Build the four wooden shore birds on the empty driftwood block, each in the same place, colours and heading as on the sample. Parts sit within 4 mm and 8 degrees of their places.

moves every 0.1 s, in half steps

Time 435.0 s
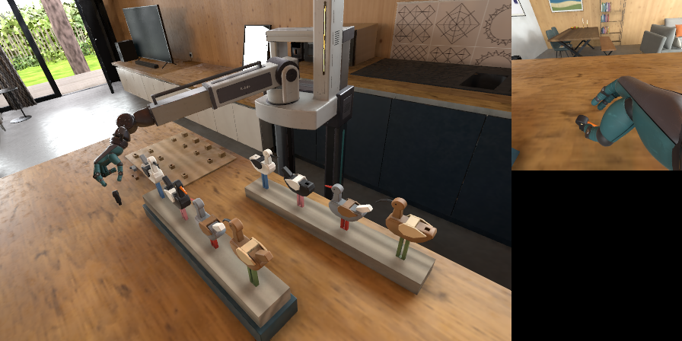C533 R349633460526576441408501460038t515521622i524573623m506574623r492531578l482532570e382595514

hold
R500500498
hold
R500504496t500501500m500497499
R503518486m500499499
R508532474t500505499i500499500m500497499r500500499l501500499
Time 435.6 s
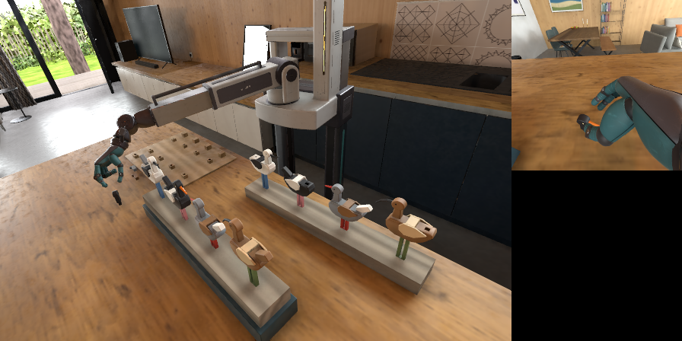C533 R349635458526576441408501460037t515521622i524573623m506572623r492531578l482532570e383596513

R508532474t500501500i500500501m500499500r499500500l501500501
R507526480t500502500i500497500m500498500
R507520484t500503500i500498500r500500499l501500500
R505516488t500500501i500498500m500500501r500500499l500500501
R502510494t500501500i500498500m501500500l501500500
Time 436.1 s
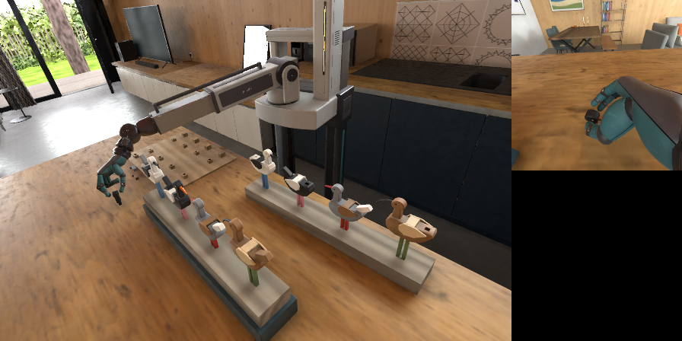C533 R351642453526576441408501460031t515525622i524571623m506571623r491531578l482532570e384602508

Rt500499500i500499500l500500501
R500500500
hold
Rt500501501i500497500m499499501
Rt500504501i500494500m499496501
Rt500505500i500494500
